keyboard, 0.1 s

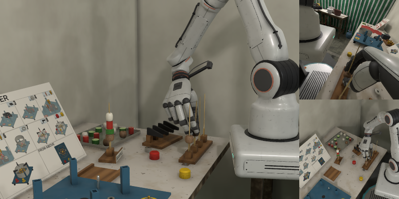R 160 422 1443, 30 94 -16, -38 -4 -92, 20, tips 21 45 176, 33 86 178, 9 87 178, -14 58 86, -30 57 78. Base. Camera 522, 0 21 98, 100 0 0

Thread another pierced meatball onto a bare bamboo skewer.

> a1 f1 x3 thumb 0 -2 0 middle 0 1 0
